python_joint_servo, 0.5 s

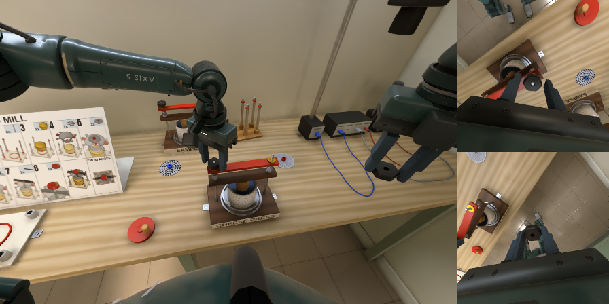R joints 122 61 -94 124 -64 101 -90, 333 -235 332, 0 0 -100, -42 -91 0, 34. L joints 111 25 -110 101 -72 77 41, 438 73 213, -1 0 -100, 49 87 -1, 48. Torso joints 492. Base. Head 5 42. Camera 113 7 547, 74 6 -67, 9 -100 0
right.servo_j([2.121, 1.071, -1.632, 2.168, -1.115, 1.768, -1.579])
right.gripper.move(0.034)
left.servo_j([1.937, 0.437, -1.915, 1.756, -1.264, 1.339, 0.710])
left.gripper.move(0.048)
torso.move(0.492)
base.move(0.000, 0.000, 0.000)
head.move(0.086, 0.734)

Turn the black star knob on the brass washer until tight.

right.servo_j([2.122, 1.071, -1.632, 2.167, -1.114, 1.770, -1.579])
right.gripper.move(0.030)
left.servo_j([2.022, 0.408, -2.017, 1.764, -1.198, 1.256, 1.734])
head.move(0.083, 0.734)
